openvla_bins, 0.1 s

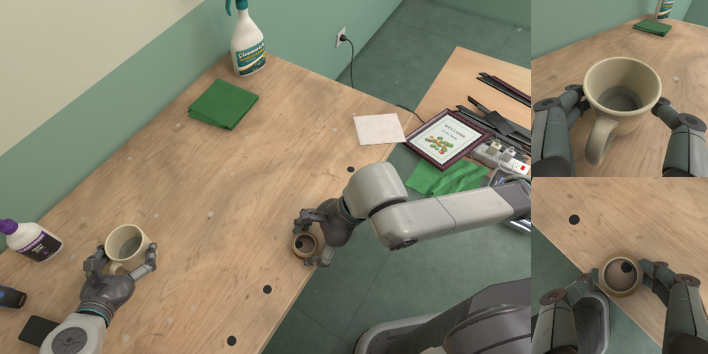R 87 147 734, -42 54 73, -16 -83 53, 53, tips 0 -35 145, 12 34 146, -12 36 146. L -286 154 717, 3 -50 87, 100 -4 -6, 71, tips 0 46 145, 12 -42 147, -12 -42 147. Camera 726, -7 -53 -84

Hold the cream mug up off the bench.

128 128 128 128 128 128 75 128 128 128 128 127 128 128 127 128 128 128 127 128 128 128 113 128 128 128 128 128 128 128 128 128
